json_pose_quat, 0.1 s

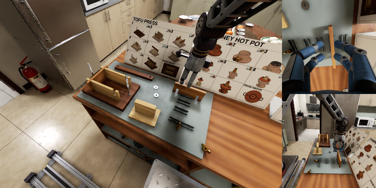R 766 217 125, 0 1 -100, 100 -9 0, 24, tips 19 -20 147, 18 20 147, -18 20 147, -18 -20 147. Base. Camera 294 226 534, 55 29 -78, 47 -88 0
{"arm": {"position": [0.766, 0.217, 0.125], "rotation": [0.002, -0.737, -0.676, -0.003], "gripper": 0.024, "thumb": [0.019, -0.020, 0.147], "index": [0.018, 0.020, 0.147], "middle": [-0.018, 0.020, 0.147], "ring": [-0.018, -0.020, 0.147]}, "base": [0.000, 0.000, 0.000]}

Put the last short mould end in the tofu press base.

{"arm": {"position": [0.775, 0.194, 0.116], "rotation": [-0.002, -0.708, -0.706, -0.003], "thumb": [0.019, -0.020, 0.146], "index": [0.018, 0.019, 0.147], "middle": [-0.018, 0.020, 0.146], "ring": [-0.018, -0.019, 0.146]}}
